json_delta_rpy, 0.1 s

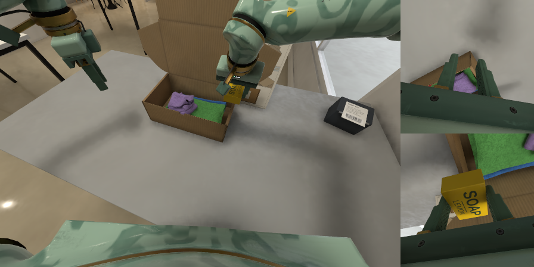R 542 -92 182, 33 -11 -94, 31 95 0, 55. L 490 300 243, 0 -1 -100, 87 49 0, 30. Base. Head 3 56. Camera 173 4 475, 56 3 -83, 5 -100 0

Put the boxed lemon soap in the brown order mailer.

{"right": {"position": {"x": 7.6, "y": 17.3, "z": -7.2}, "rotation": {"roll": 0.1, "pitch": 0.3, "yaw": -0.1}, "grip": 0.47}}
